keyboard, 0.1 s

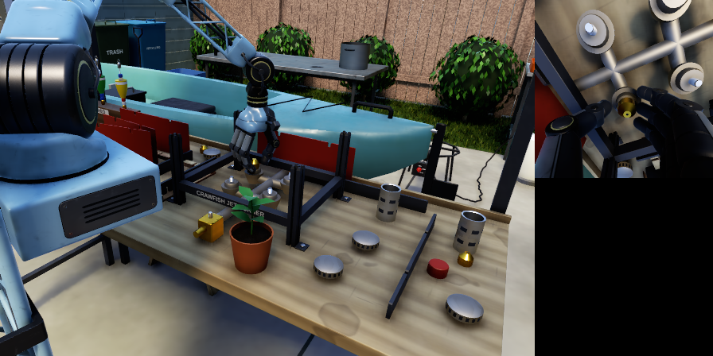R -21 452 1094, 0 100 1, -84 0 -55, 40, tips 0 -32 176, 30 30 178, 0 31 178, -30 29 178. Base. Camera 544, 1 42 91, 100 -3 0

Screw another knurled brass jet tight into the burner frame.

> d1 r8 s1 x1
